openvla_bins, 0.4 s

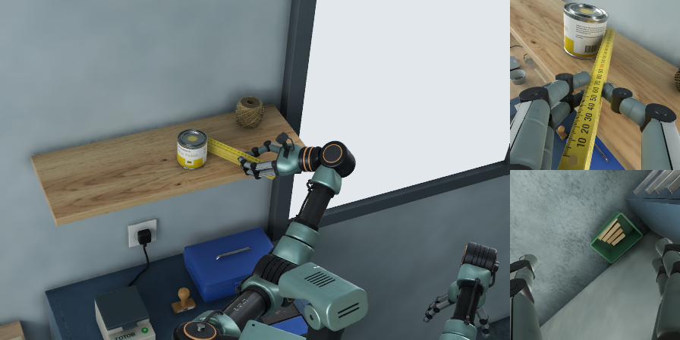R 511 389 2151, -7 76 64, -94 -27 22, 126, tips 0 -75 146, 12 74 147, -12 74 147. L -18 -27 2072, -89 -1 45, 33 -69 64, 10, tips 0 14 143, 12 -13 147, -12 -13 147. Camera 2812, 7 -76 -65

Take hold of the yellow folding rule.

128 128 128 128 128 128 255 128 128 128 128 128 128 128 128 128 119 139 115 134 118 119 0 128 129 129 128 128 127 128 128 128
